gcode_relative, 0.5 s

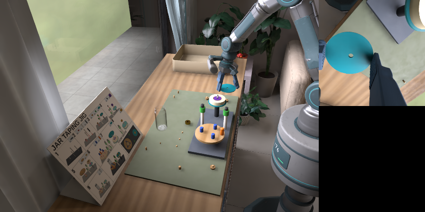R 358 -367 107, 18 2 -98, 97 14 18, 86. Base. Camera 677 841 856, 1 -82 -57, -100 4 -8

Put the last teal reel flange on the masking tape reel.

G91 G1 X37.3 Y50.4 Z51.8 A0.2 B-0.2 C-18.1 S78.0
